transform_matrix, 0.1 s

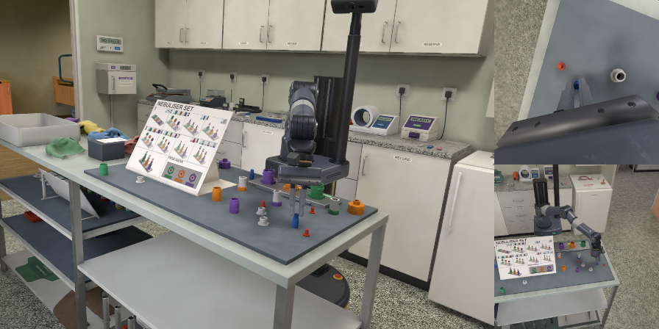R 663 417 58, 22 17 -96, 62 -79 0, 12. Base. Camera 1471 933 421, -73 -63 -25, -66 74 6
matrix: 0.758 0.616 0.216 0.663 0.591 -0.788 0.171 0.417 0.275 -0.002 -0.961 0.058; gripper: 0.012
base: 0.000 0.000 0.000

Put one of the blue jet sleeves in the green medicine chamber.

matrix: 0.758 0.615 0.217 0.662 0.591 -0.788 0.172 0.417 0.276 -0.002 -0.961 0.070; gripper: 0.007
